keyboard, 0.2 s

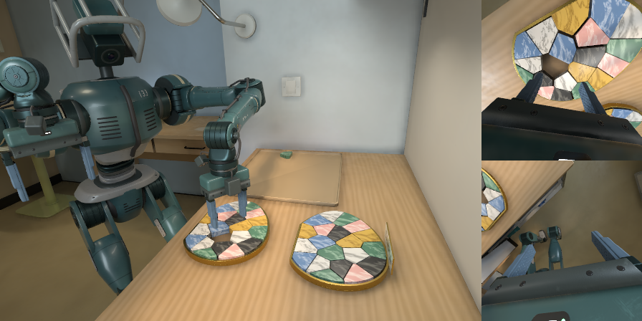R -381 215 523, 0 100 0, -71 0 -70, 110. L -56 373 617, 0 100 -1, 84 0 54, 71. Base. Camera 444, -2 35 94, 100 7 0

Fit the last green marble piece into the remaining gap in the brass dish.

L> d20 w49 q6
